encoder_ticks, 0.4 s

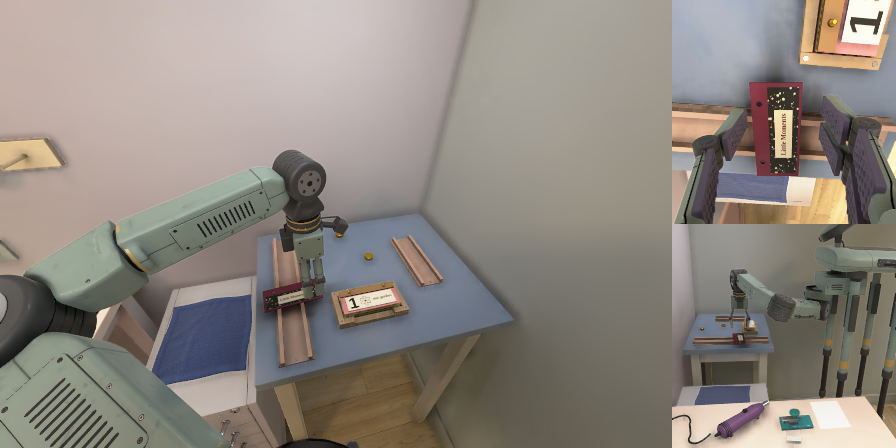R joints -56 102 73 121 71 98 17, 614 -46 75, 0 -1 -100, -100 -8 0, 67. Torso joints 555. Base. Camera 241 -19 499, 78 -18 -60, -23 -97 0
1410,3205,2877,3422,2854,3161,2247,67,555,0,0,2048

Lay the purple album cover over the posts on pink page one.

1375,3197,2876,3414,2865,3173,2279,68,556,0,0,2048
